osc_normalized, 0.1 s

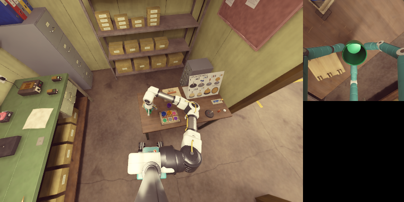R 459 7 945, 1 1 -100, -40 92 0, 44, tips 0 -27 199, 26 15 199, -25 15 199. Base. Camera 48 -6 1940, 47 -1 -88, -3 -100 0

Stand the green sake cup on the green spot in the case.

[-0.050, -0.128, -0.003, 0.000, 0.000, 0.000, 0.66, 0.000, 0.000, 0.000, 0.000, 0.000, 0.000, 0.000, 0.000, 0.000, 0.000, 0.000, 0.000]
